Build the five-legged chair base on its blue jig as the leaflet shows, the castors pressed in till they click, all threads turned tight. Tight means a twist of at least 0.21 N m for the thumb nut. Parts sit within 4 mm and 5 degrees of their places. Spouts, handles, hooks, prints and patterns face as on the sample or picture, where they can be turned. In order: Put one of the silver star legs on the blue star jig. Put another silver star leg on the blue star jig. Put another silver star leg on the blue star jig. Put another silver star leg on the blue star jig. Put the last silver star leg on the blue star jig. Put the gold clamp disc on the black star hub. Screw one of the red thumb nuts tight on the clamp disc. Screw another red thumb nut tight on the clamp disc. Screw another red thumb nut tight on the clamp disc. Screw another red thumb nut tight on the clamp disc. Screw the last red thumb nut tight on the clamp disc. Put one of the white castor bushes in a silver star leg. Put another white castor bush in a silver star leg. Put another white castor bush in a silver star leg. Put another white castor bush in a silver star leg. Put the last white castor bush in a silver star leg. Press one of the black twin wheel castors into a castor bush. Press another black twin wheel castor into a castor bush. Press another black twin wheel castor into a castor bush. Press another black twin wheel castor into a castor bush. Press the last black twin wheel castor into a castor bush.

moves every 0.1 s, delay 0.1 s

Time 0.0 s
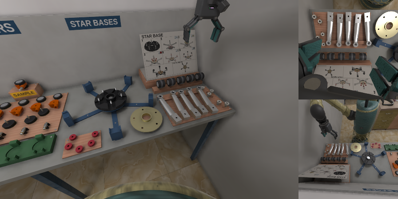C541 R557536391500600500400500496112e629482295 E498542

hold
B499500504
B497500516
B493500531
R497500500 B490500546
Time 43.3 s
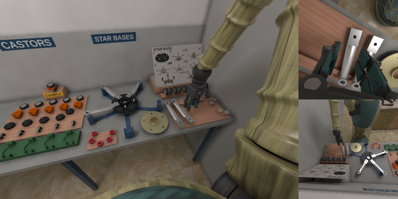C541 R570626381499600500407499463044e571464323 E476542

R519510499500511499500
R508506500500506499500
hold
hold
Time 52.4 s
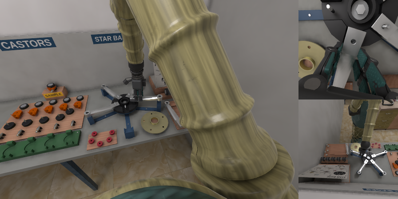C541 R485626402500600499507501600035e494478324 E476542

R500504500
R501509499
R501513499
R501516500
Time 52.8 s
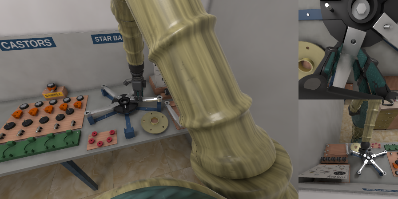C541 R485629402500600499507501600035e494479325 E476542

R500516500
R500512499
R500506499
hold
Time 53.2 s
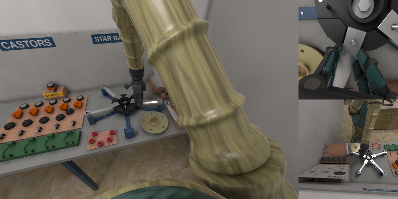C541 R485635402501600499507501600035e492483329 E476542

hold
R500501500500500501510
R500501500500500500509
hold
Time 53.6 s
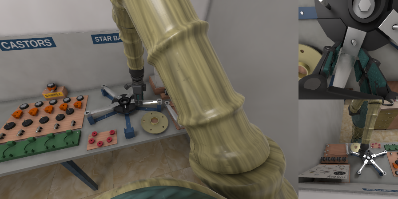C541 R485635402500600499507501600044e493483329 E476542

hold
R500494499
R500486500
R502480499500497501500
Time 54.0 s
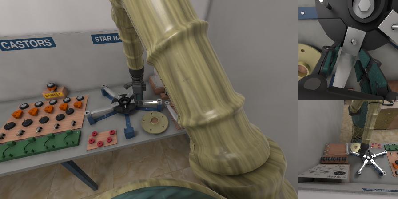C541 R485633402501600499507501600044e493482328 E476542

R506480496500492500500
R512484494500488500500
R516488493500485500500
R519492492500482500500
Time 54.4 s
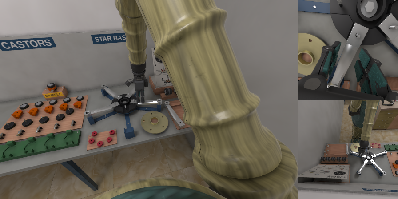C541 R490625400500600500490500600044e500475324 E476542

R520494491499481500500
R520495490499482500500
R520496490500482500500
R520498490500481499500
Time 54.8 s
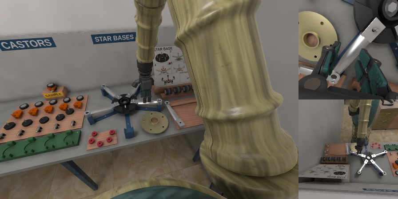C541 R499623396500600499462501593044e512470324 E476542

R520498491500481499500
R520499490500482500500
R520498490500482500500e531493501
R521498490500482500500
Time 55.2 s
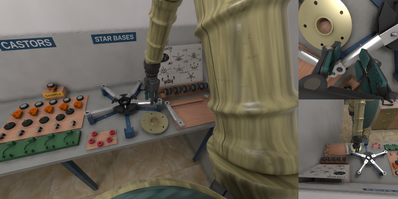C541 R508622391500600500437500578044e525466325 E476542

R520500490500482500500
R519500491500482499500
R520500490499482499500
R520500490499482500500
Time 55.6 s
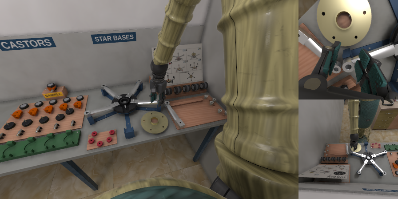C541 R516622388500600500420500560044e534464324 E476542

R521500491500482500500
R520500491500482500500
R520500490500482499500
R520501490500482499500
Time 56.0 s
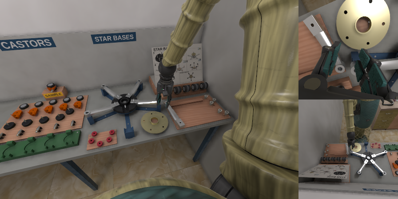C541 R525622384500600499406500535044e546463324 E476542

R519501490500482500500
R520502490500482500500
R521502491500481500500
R520503490500481499500
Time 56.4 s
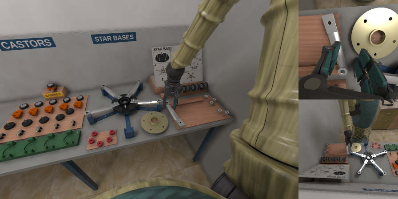C541 R535623379500600500400500503044e561462322 E476542

R519504490500482499500
R518506490499482500500e527504501
R518508491499482500500e528506503
R517511493500484500500e519506504
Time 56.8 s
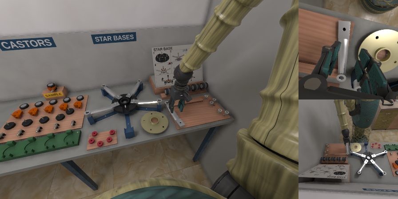C541 R542625375500600499402500478044e570463322 E476542

R511513495500486499500e510507507
R505511497500491499500e504506508
hold
R500500499500499500500
